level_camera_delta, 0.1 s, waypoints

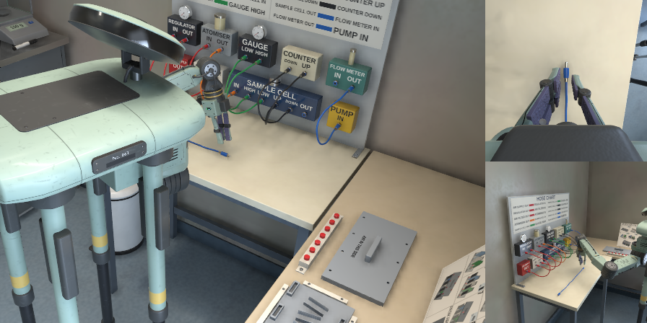R 1 913 1558, 25 96 -15, -51 0 -86, 20. Base. Camera 984, 4 54 84, 100 -8 0

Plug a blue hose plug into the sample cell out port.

R500520500500499500500
